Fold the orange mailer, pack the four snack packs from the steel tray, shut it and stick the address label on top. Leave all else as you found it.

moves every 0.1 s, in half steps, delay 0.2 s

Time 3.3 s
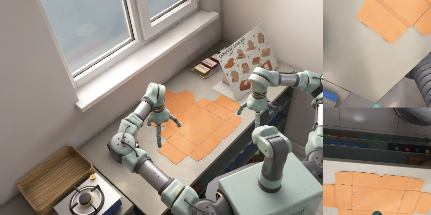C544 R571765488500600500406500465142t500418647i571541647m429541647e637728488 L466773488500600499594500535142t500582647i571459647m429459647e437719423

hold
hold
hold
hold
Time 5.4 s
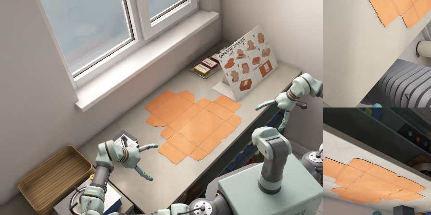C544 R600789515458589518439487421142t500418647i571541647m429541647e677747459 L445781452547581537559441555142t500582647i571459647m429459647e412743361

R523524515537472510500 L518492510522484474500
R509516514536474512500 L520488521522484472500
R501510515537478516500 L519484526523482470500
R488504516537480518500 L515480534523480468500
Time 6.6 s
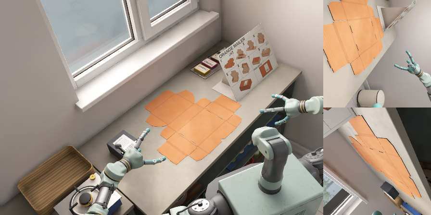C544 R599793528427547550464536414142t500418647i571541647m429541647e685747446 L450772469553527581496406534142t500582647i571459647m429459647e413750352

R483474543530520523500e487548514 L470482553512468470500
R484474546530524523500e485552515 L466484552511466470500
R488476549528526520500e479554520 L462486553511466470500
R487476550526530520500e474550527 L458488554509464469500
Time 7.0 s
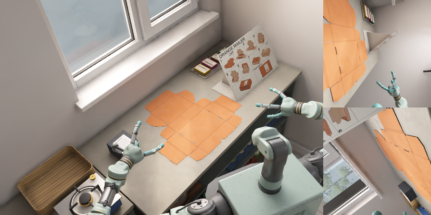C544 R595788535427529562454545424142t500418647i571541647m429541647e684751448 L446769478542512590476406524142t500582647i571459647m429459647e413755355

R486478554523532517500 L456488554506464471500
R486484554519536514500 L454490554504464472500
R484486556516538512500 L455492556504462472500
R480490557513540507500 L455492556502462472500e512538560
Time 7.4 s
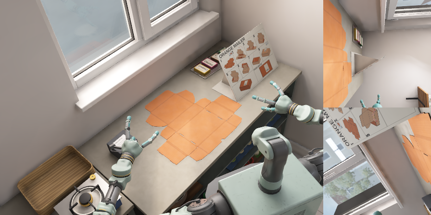C544 R593784544436509577436550441142t500418647i571541647m429541647e680760452 L438767488524501597455412512142t500582647i571459647m429459647e414764361

R472492557507540504500 L457492558498462473500e513532566
R462496555502540498500 L457492558493462474500e511518572
R452498551499540496500 L461492559491462474500e513510576
R439498548494538489500 L463490558491462474500
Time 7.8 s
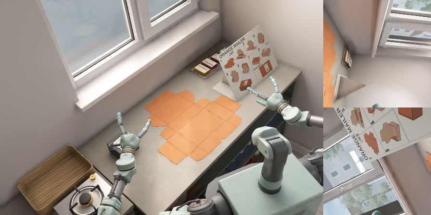C544 R590782557458499591421550464142t500418647i571541647m429541647e668771463 L428766500498499600438422498142t500582647i571459647m429459647e416770373

R428496542489536483500 L466486556489462475500
R415490535483530476500 L473482551485464476500
R404486527478526471500 L478478548483466476500
R401480516476520466500 L485478542480468477500
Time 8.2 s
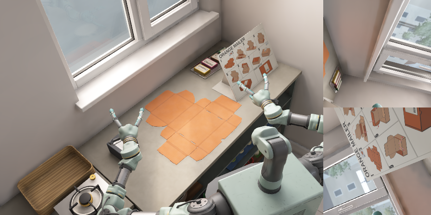C544 R579783566480505598419555480142t500418647i571541647m429541647e650777475 L421765510476507597428432487142t500582647i571459647m429459647e419770387

R400478508475514464500 L493480535480470477500
R406476499473508462500e381472552 L498480528480472479500
R414474492473504462500e386462545 L503482523480474479500
R419474485471502461500 L508484520480476479500
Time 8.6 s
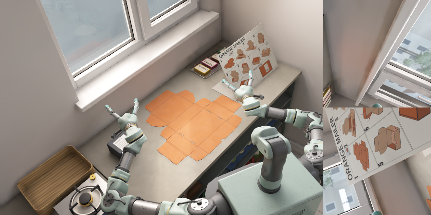C544 R565781569492520598427566481142t500418647i571541647m429541647e633776483 L418763517462520590422440481142t500582647i571459647m429459647e422767398

R426476482471500463500 L515488515480478479500
R431478479471496465500 L520492512480478479500
R437482477470494467500 L525498507480480479500
R447486472468492469500 L530502504478482479500
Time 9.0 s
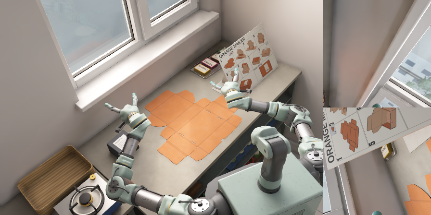C544 R550778567501537593444577470142t500418647i571541647m429541647e615770490 L419761521453536581418448476142t500582647i571459647m429459647e426763410

R454492468467492471500 L536510502476484479500
R460498467465490472500 L541516500476486477500
R462504465465488474500 L547520498476486477500
R469508465462486476500 L552526497474488476500
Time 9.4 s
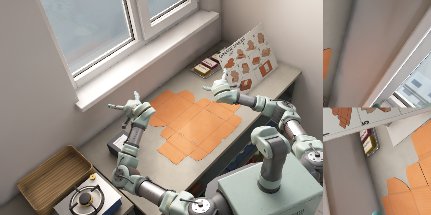C544 R539776562506555583463579451142t500418647i571541647m429541647e598763492 L424763522450554568414456473142t500582647i571459647m429459647e434759422

R471512463462486478500 L557530494474488476500
R478518461461486480500 L559536492473490474500
R484524460461486483500 L566544489473490474500
R488528461458484487500 L568548486471492473500
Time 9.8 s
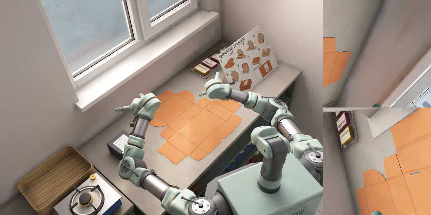C544 R533778557509569571477571434142t500418647i571541647m429541647e591759492 L431767522454569557411464472142t500582647i571459647m429459647e439757428

R490532459457484491500 L573550483471492473500
R492536460457484493500 L576552481471494473500
R497538456458484495500 L580558478471496473500
R499540457457486499500 L583562477469498471500
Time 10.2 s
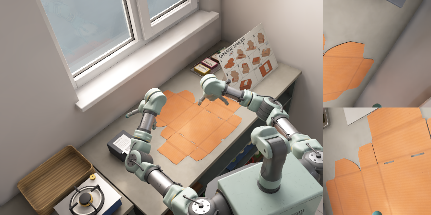C544 R530784550510584553490554416142t500418647i571541647m429541647e586757492 L443777519464584541408474473142t500582647i571459647m429459647e445757434

R501542457457486501500 L583562473467498471500
R503546456456486503500 L588562470467498471500
R505548456456486505500 L589564466467500471500
R508550455456488507500 L591566464467500471500
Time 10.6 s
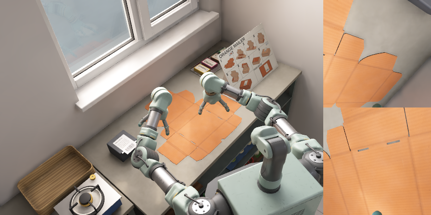C544 R529793541508596527500527404142t500418647i571541647m429541647e583757491 L459789515481596522404486475142t500582647i571459647m429459647e452758439

R507546457458488507500 L585564465469500473500
R505530468470492506500 L561544474477500481500
R504512482
hold
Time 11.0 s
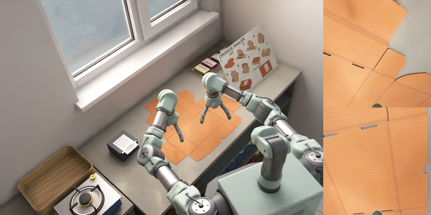C544 R530802533503600502508502400142t500418647i571541647m429541647e583760491 L475801509497600502403498476142t500582647i571459647m429459647e457761442

hold
hold
L500496498
hold
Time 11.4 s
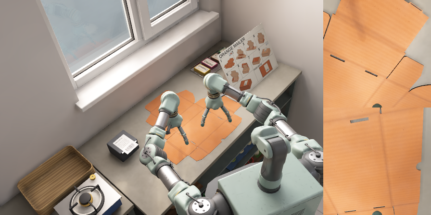C544 R530803532502600498509498400142t500418647i571541647m429541647e583760491 L477803508500600499403500476142t500582647i571459647m429459647e458761442

R503496496
R503494495 L503494496
hold
hold
L501496496
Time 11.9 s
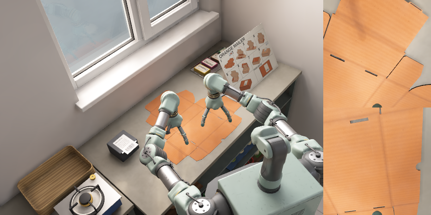C544 R530803532502600498509498400142t500418647i571541647m429541647e584760491 L478803508500600500403500476142t500582647i571459647m429459647e458761442

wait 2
R497528493 L495528495
R493558492 L491558492
R491578492 L491578492
R495572495 L495572495
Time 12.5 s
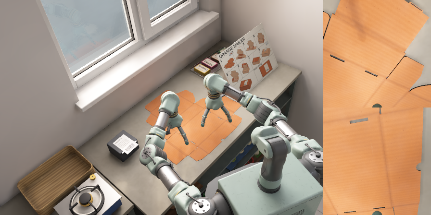C544 R530805532502600498508498400142t500418647i571541647m429541647e584761491 L477805507500600500403499476142t500582647i571459647m429459647e458761442

R499556496 L501556496
R503542496 L503542496
R503530496 L503530496
R503522495 L501522494
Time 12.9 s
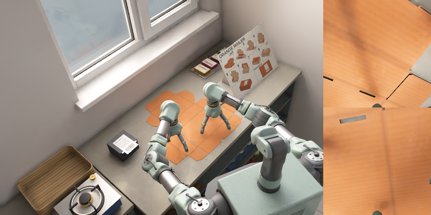C544 R529819531502600498509498400142t500418647i571541647m429541647e582770488 L476818507500600499403500476142t500582647i571459647m429459647e459771440

R508512481 L506512481
R513510466 L513510466
R519510451 L519510451500498500500e475528472
R523508439498498498500t500503501 L523508437m502500501
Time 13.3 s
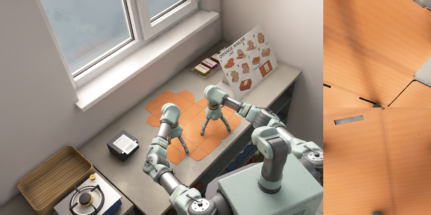C544 R530820530501600499508499400142t500416646i571541647m428540646e583772487 L477820506500600500403500476142t500582646i571458646m428459646e459773439

R527508430 L528508426
R530508425t500504502m502502501 L529508420m503500501
R531508421t500504502 L530510418t500498501i500502501
R531508421496498497500t500505502m503502501 L529508420498498500500
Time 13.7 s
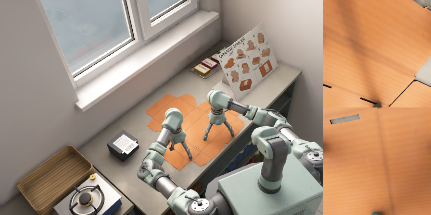C544 R534820519501600500509500400142t500416646i572541646m427540646e594776488 L481820494500600501403500475142t500583646i571458646m428459646e451776432

R528508424i499501500m504501501 L529508422i499502501
R527508430 L528508426i499502501m503501501e476512470
R525508438t500505502 L524508434i498502501e481514474
R522508445m504501501 L520508445t500497501i498503501
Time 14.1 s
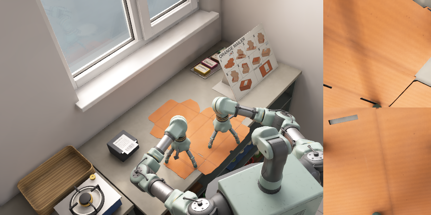C544 R538820508501600500510500400142t500417646i571541646m427541646e602777488 L485820483500600500403500474142t500583646i572458646m428458646e446776428

R516508463496498497500t500506502m504501501 L512508462
Rm505501501 Lm503501501
Ri499500501m505500501
Rt500506502 Lt500497501m504501502
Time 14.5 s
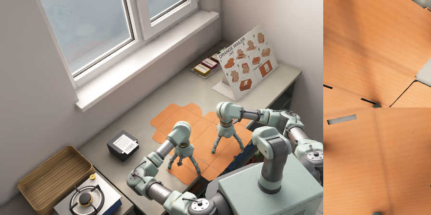C544 R541820501501600500510500401142t500417646i571542646m428542646e607777488 L488820475500600500403500474142t500583646i571458646m428459646e442776424

Ri499499501 Li499504501
R503506496t500507502m505499502 L501504494t500496501
R500492502498496500500t500507503 L501474494
R498480510500494502500i500499500e491498502 L499446496500502500500m505502502
R498478510t500507503 L484440507509512496500t500498501i499502501m504502501
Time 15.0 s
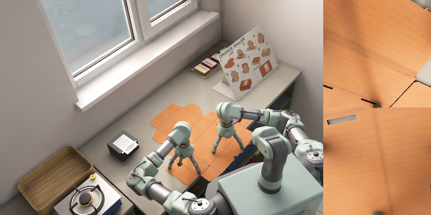C544 R541820501501600500510500401142t500417646i571542647m428542646e608776488 L488820475500600500403500474142t500583646i571458646m428458646e442776424

Rt500502500m500499500 L468458514516524491500t500502500i500498500m499500500
Rt500496498m497500499 L455478519521534486500m497499499
Rt500494498 L450486522523538487500m497499499e491556455
L448488524523538487500
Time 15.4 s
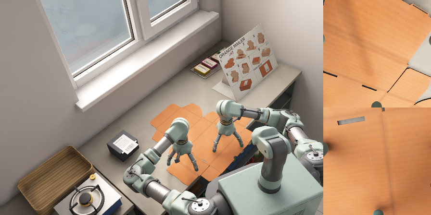C544 R540818502500600500513500401142t500424648i570541647m432541647e607776489 L485812477503600505402504483142t500581647i571460647m431460648e438773421

L450490522523538487500
R502498498502500500500m499500500 L450488522523538487500
L452488523523538487500
L452488525523538487500
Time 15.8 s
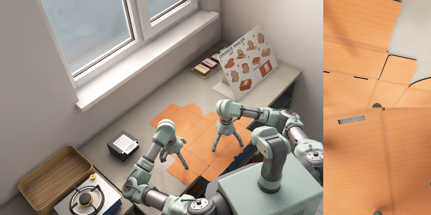C544 R540818502500600499513499401142t500418647i570541647m430541647e607776489 L478811481513598515401513504142t500582647i571459647m429459647e437780416

L452488525523538487500
L452488525523538487500e518532494
L452488525525538487500
R500504498 L452490525525538487500
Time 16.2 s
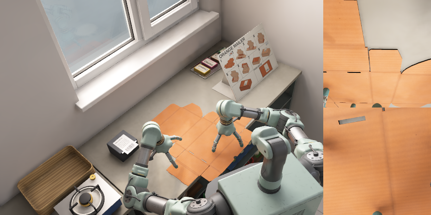C544 R540818502500600500513500401142t500418647i570541647m429541646e607776489 L469809485527593524406519529142t500582647i571459647m429459647e438786411

R500510498 L452488525525538487500
R503510496508500510500 L452488525523538487500
R505502495518500520500 L454488523521536486500
R508496493523500525500 L470490516516526491500
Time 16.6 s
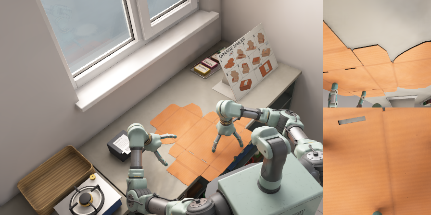C544 R540819502500600500513500401142t500418647i570541647m429541647e608777488 L460807491543585530419521555142t500582647i571459647m429459647e440790412

R509494494525500526500
R508494493523500525500
R508496493525500526500 L500498498
R508496491527500528500e539568451
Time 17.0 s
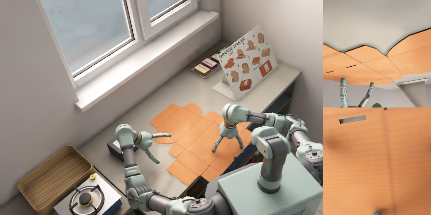C544 R540819502488599512512513402142t500418647i571541647m429541647e614783485 L455806494551580530429520568142t500582647i571459647m429459647e441788414

R510498492530500531500
R510498490532500533500
R510498490531500535500
R510498490531500535500
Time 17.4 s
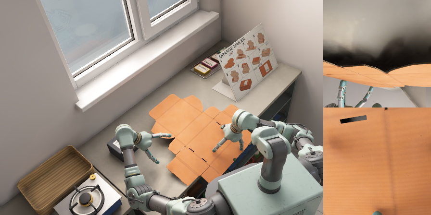C544 R541818501472592526509530405142t500418647i571541646m429541647e621793478 L455806494551580530429520568142t500582647i571459647m429459647e441788414

R510498492532500533500i499499500
R508498493524500523500e533548440
hold
hold
